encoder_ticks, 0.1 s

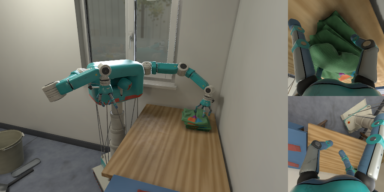R joints 71 61 -40 125 103 -110 -23, 350 -229 1119, 0 0 -100, -23 97 0, 26, tips 0 -20 123, 96 0 108, 0 20 123, -96 0 108. L joints 70 74 -101 55 -57 67 26, 463 586 885, -6 -12 -99, 76 63 -12, 95, tips 0 54 123, 94 0 111, 0 -54 123, -95 0 109. Torso joints 491. Base. Camera 1249 -574 1560, -76 53 -38, 56 83 3
2857,2741,1593,3467,3221,791,1782,26,0,-20,123,96,0,108,0,20,123,-96,0,108,2842,2885,895,2674,1404,2805,2338,95,0,54,123,94,0,111,0,-54,123,-95,0,109,491,0,0,2048

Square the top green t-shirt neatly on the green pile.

2857,2741,1593,3467,3221,791,1782,26,0,-20,123,97,0,109,0,19,123,-96,0,109,2840,2875,898,2650,1407,2814,2326,96,0,55,123,96,0,109,0,-55,123,-97,0,108,491,0,0,2048
